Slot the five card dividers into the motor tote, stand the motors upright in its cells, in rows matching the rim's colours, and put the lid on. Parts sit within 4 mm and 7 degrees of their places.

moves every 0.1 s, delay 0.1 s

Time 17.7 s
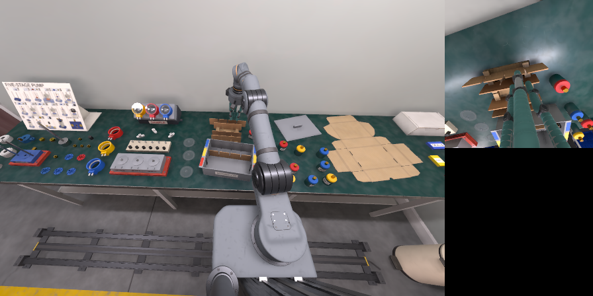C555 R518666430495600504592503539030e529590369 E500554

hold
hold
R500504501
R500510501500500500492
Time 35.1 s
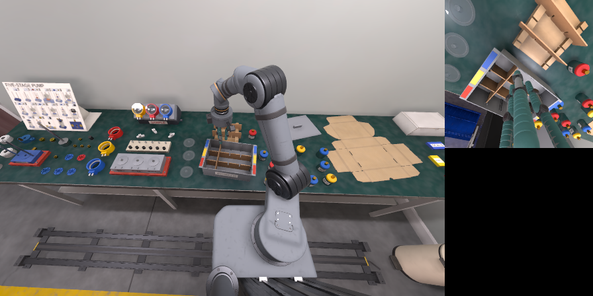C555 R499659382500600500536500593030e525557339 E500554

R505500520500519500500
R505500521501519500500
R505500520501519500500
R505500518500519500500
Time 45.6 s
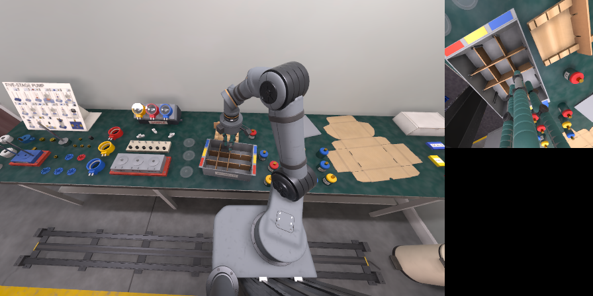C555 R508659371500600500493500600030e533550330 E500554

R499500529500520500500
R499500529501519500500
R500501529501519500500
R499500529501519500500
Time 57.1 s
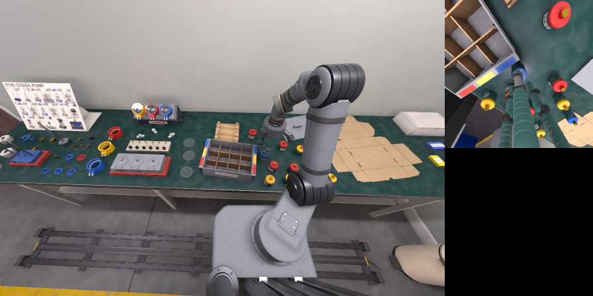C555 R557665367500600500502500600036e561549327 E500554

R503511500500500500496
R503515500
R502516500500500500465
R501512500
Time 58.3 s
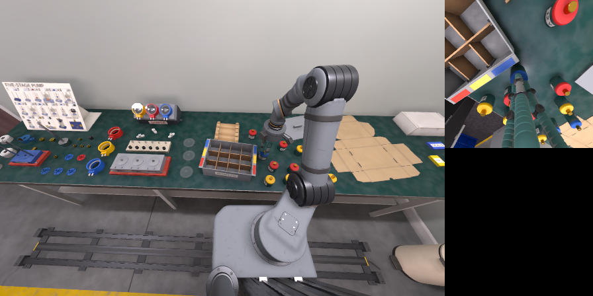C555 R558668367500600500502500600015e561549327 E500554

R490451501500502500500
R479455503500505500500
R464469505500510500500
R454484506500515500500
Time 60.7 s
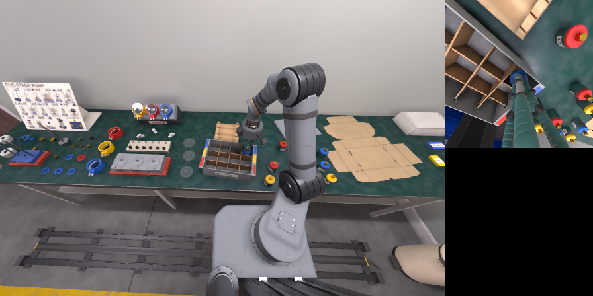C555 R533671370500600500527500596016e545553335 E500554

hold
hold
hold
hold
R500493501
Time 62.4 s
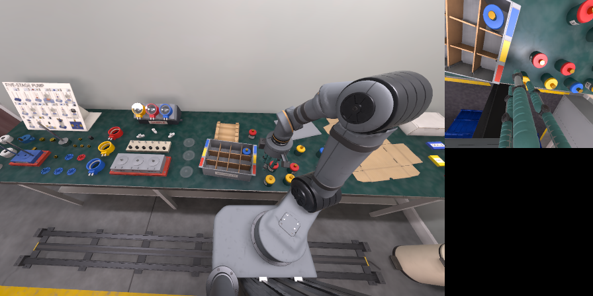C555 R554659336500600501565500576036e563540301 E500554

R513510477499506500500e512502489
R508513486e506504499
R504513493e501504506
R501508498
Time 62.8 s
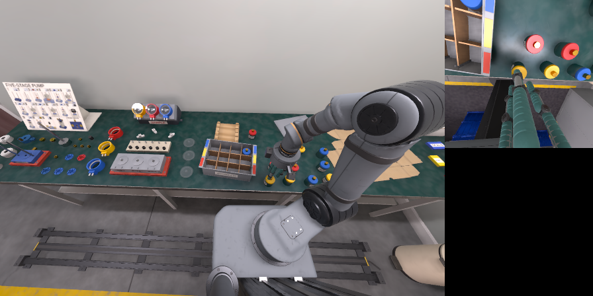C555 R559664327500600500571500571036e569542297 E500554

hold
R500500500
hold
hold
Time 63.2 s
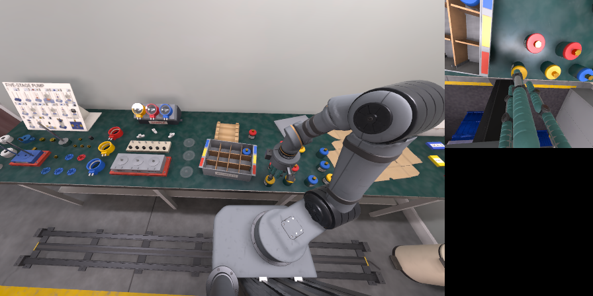C555 R559665327500600500571500571036e569542297 E500554

R501506500
R502511500500500500496
R502515500e497508513
R501516500500500500465e498511511
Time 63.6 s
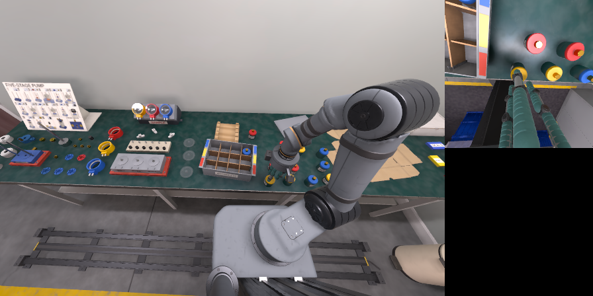C555 R560669327500600500571500571032e568544301 E500554

R500512500e499508506
R500506500
hold
hold
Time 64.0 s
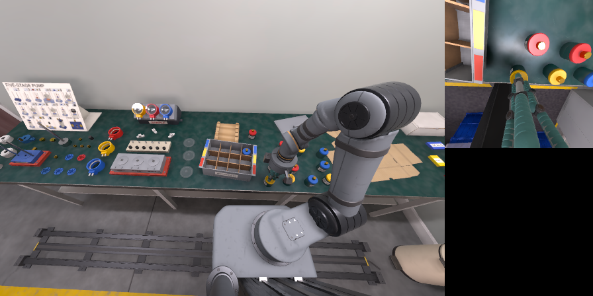C555 R560672327500600500571500571015e567546303 E500554

hold
R500493499
R500484499e507495481
R500469501e510491465
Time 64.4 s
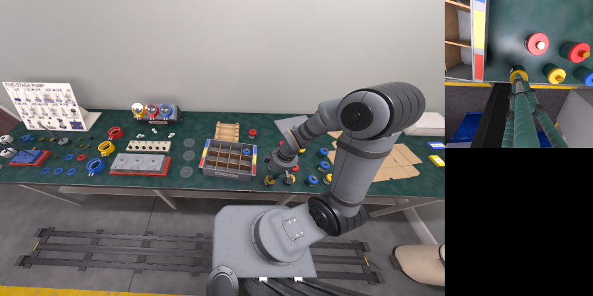C555 R560669327500600500571500571014e569544299 E500554

R498456503e512490461
R491451509
R482456517500501500500
R472470528
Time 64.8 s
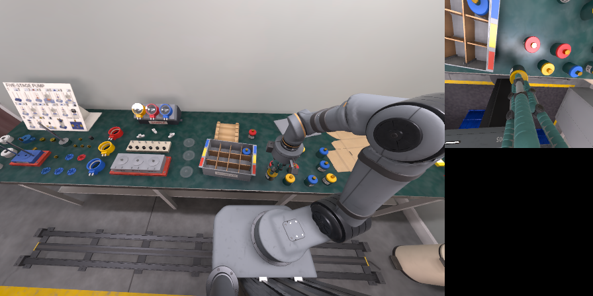C555 R556650331500600500571500570014e572541287 E500554

R464485535
R459495538500501500500
R459499538501501500500
R464503534
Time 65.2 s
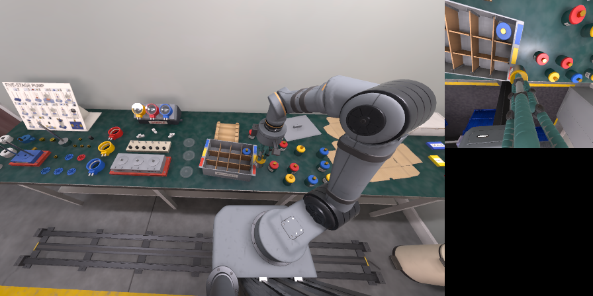C555 R540646346500600498572501569014e563543302 E500554

R470506528502501500500
R481509518
R491511509
R497507503
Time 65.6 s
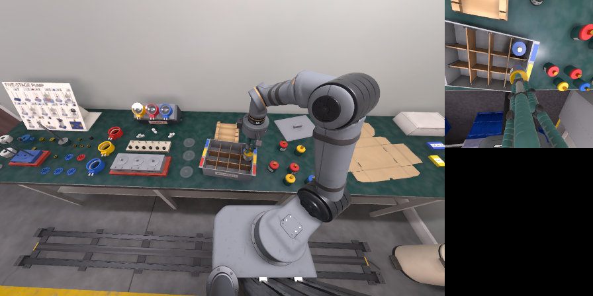C555 R531650355501600500573500569014e556547311 E500554

hold
hold
hold
hold
R501507500
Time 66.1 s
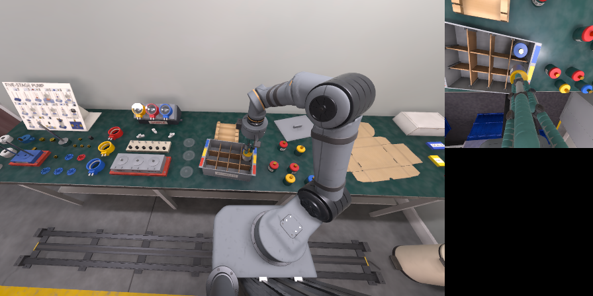C555 R531651355500600500573500569014e556547311 E500554

R501516499
R500527499
R500535499
R500534500
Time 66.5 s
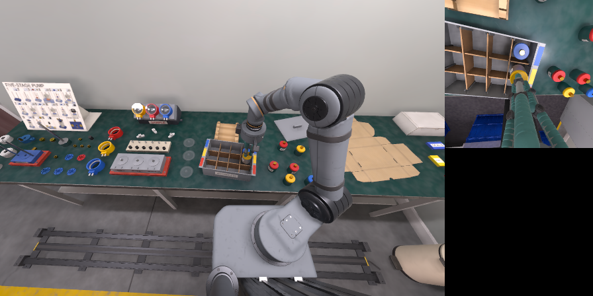C555 R531662355500600500573500569014e553551316 E500554

R501528500e496514510
R501518499
R500511499500500501510
R500505500
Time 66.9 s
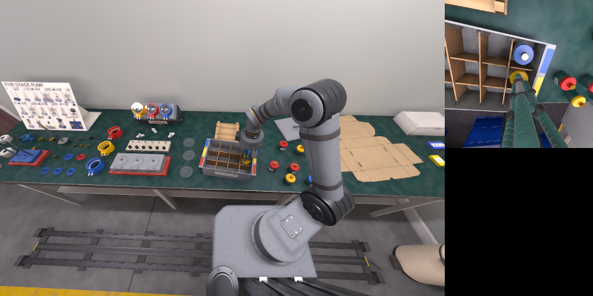C555 R531670355500600500573500569017e551555320 E500554

R500502500
hold
hold
hold
R500494500
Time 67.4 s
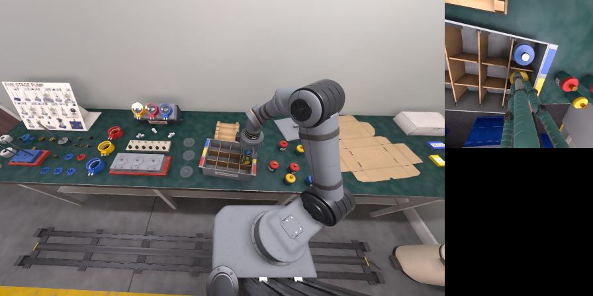C555 R531671355500600500573500569025e551555320 E500554

R501487500
R505478499
R512472498500500499511
R526476496
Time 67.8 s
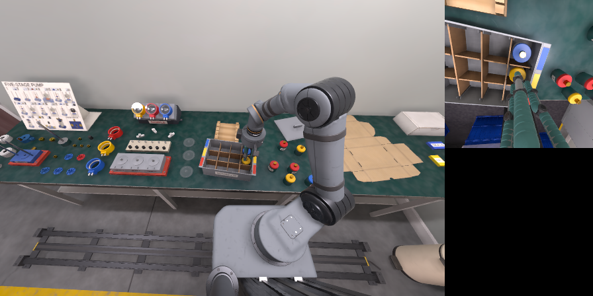C555 R533662354500600500573500569025e555550315 E500554

R538485494
R546494493
R548499493
R547501493
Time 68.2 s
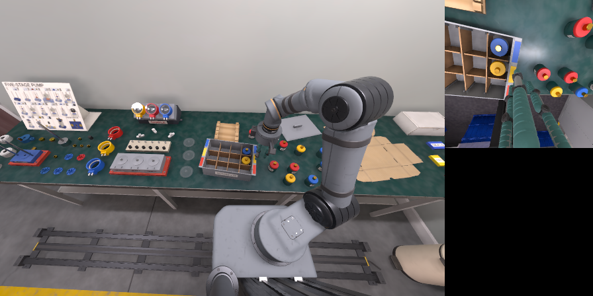C555 R551658352500600500573500569036e565547309 E500554

R544503493499500500500
R537507494
R528511495
R517512497
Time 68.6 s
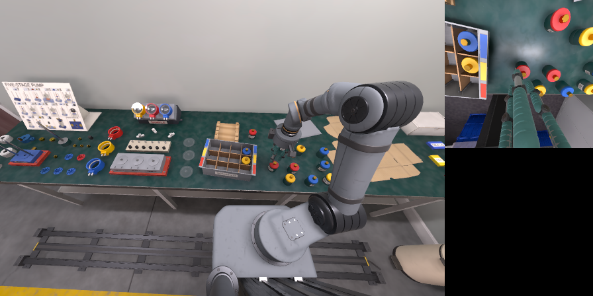C555 R568661349499600500573501569036e573547307 E500554

R507512499
R501507500
hold
hold
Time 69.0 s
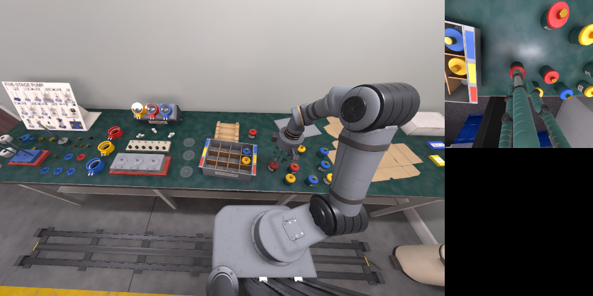C555 R570664348500600499573500569036e574549308 E500554

R500500500
hold
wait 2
R500505500
R499511500500500500496
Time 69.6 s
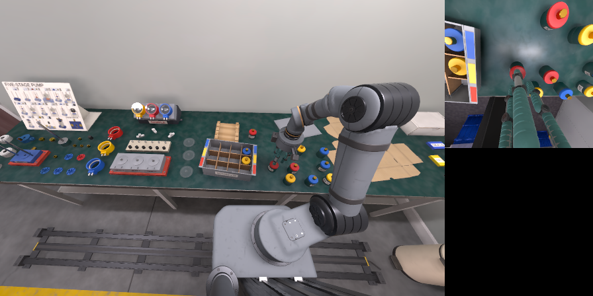C555 R570664348500600500573500569036e573549308 E500554

R499515500
R499516500501500500464
R500512500
R500506500
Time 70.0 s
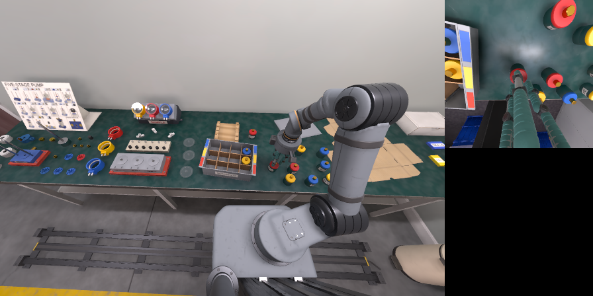C555 R569671348500600500573500569025e573552312 E500554

hold
hold
R500495499
R500487499
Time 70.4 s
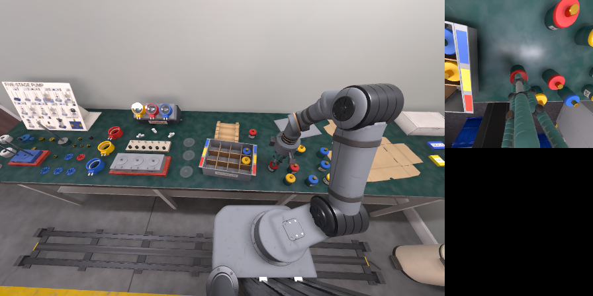C555 R569672349500600500573499569015e573552313 E500554

R500474501
R499462501
R493455499
R485455497
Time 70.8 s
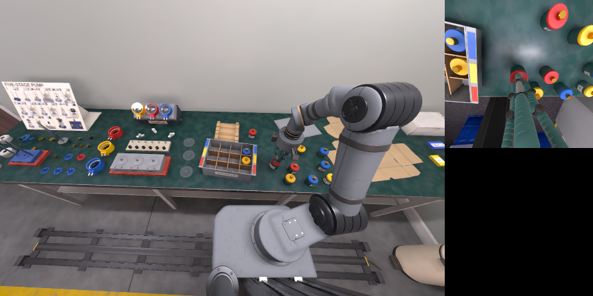C555 R569659348500600500573500569015e573545303 E500554

R473465494
R462476492
R454488490
R451496489
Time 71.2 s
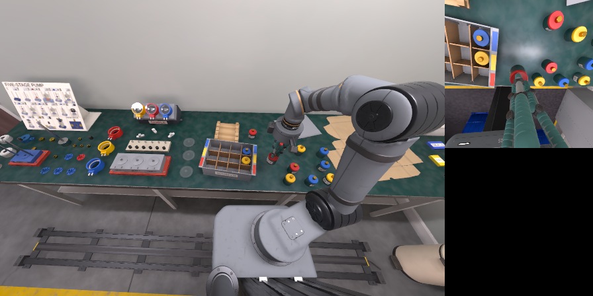C555 R556645346501600501573499569015e568542297 E500554

R451500489
R453501489
R459503491
R468506493
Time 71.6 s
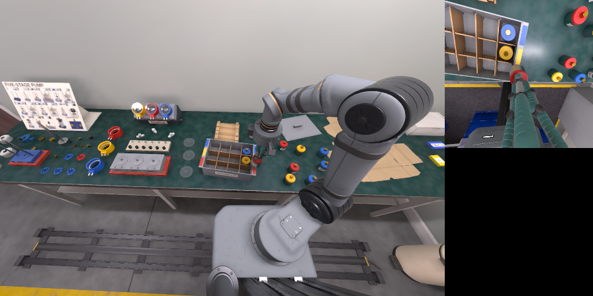C555 R535646341501600500573499569015e561542299 E500554

R480509495e489506504
R491510497
R498506498
hold
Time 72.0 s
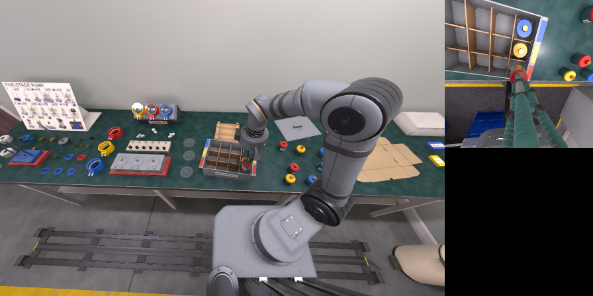C555 R528650339500600500573500569015e557544301 E500554

hold
hold
hold
R500504500
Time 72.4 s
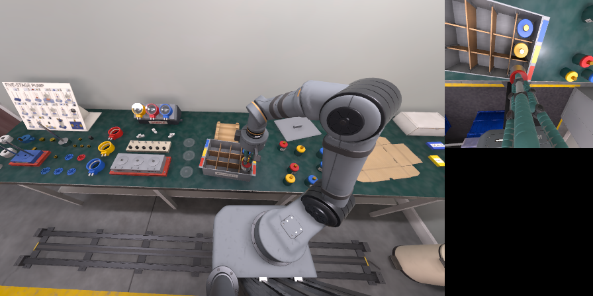C555 R528650340500600500573500569015e558544301 E500554

R500511500
R501520500
R501527500
R500530499
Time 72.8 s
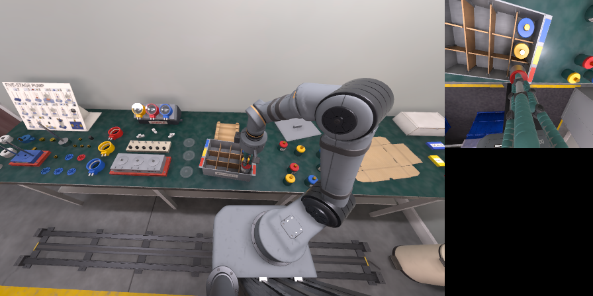C555 R528657340500600500573500569015e555546305 E500554

R500529499
R500523499
R500516500
R500511500
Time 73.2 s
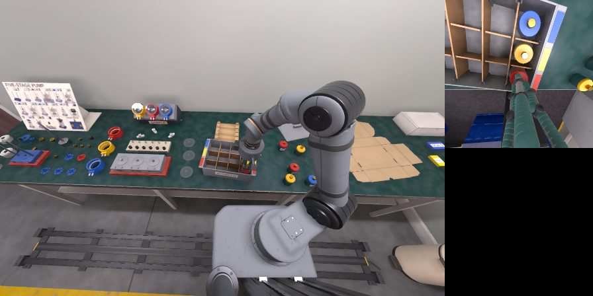C555 R528669339500600500573500569015e551551310 E500554

R501508500500500500510
hold
R500501500
hold
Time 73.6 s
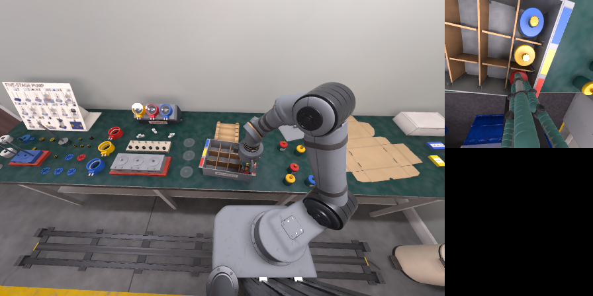C555 R528671340500600500573500569024e550552311 E500554

hold
hold
R500492500
R500484501
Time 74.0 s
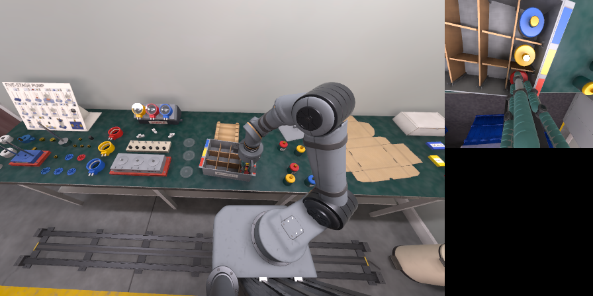C555 R528670340500600500573500569025e550551310 E500554

R502475508
R505471518500500500511
R509478534
R513489547
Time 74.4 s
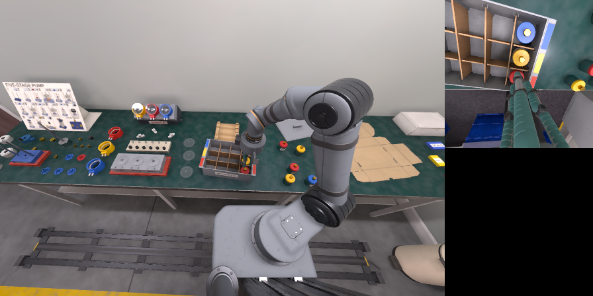C555 R530660348499600501573500569029e554548310 E500554

R514497553
R514500554
R515500554
R515500554
